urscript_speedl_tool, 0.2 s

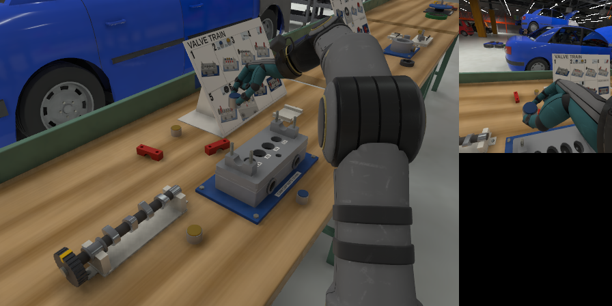R 24 297 657, -59 77 -23, -36 0 93, 12, tips 13 22 104, 13 56 105, 6 37 53. Base. Camera 1388, 2 56 83, 100 -3 0

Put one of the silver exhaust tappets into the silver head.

speedl(in_tool([-0.224, -0.017, 0.068, -0.07, 0.00, 0.06]), a=5)
rq_move(255)
set_thumb([0.000, 0.000, 0.000])
set_index([0.000, 0.000, 0.000])
set_middle([0.000, 0.000, 0.000])
set_base([0.000, 0.000, 0.00])
